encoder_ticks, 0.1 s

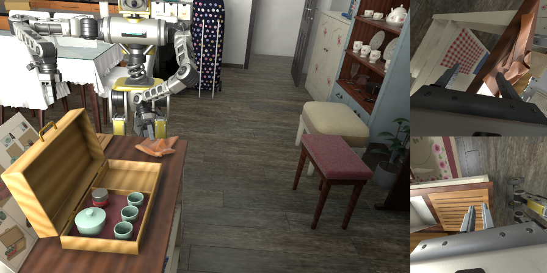R joints 108 81 -118 126 -98 76 -45, 351 -331 182, 10 0 -99, -99 0 -10, 16. L joints 66 10 -130 105 -157 92 54, 353 83 -17, 62 24 -75, 70 26 66, 83. Torso joints 476. Base. Camera 1645 204 726, -87 10 -48, 8 100 6
3278,2972,705,3480,932,2915,1540,16,2801,2157,566,3245,260,3092,2661,83,476,0,0,2048

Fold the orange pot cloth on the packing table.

3278,2972,705,3479,932,2915,1540,16,2790,2154,562,3259,255,3107,2674,82,476,0,0,2048
